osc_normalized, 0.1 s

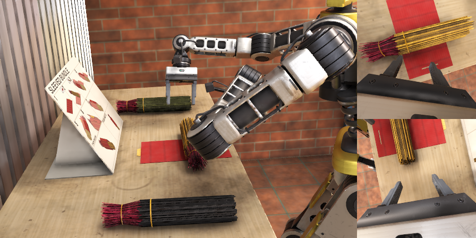R 562 -146 93, -15 44 -89, 87 48 9, 78. L 365 35 60, 47 4 -88, 2 -100 -3, 69. Base. Camera -47 1108 544, 42 -84 -35, -90 -43 -5

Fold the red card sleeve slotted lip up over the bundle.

[-0.045, 0.110, -0.037, 0.038, 0.068, 0.014, -0.41, -0.034, -0.010, -0.017, 0.004, -0.016, 0.114, -0.25, 0.000, 0.000, 0.000]
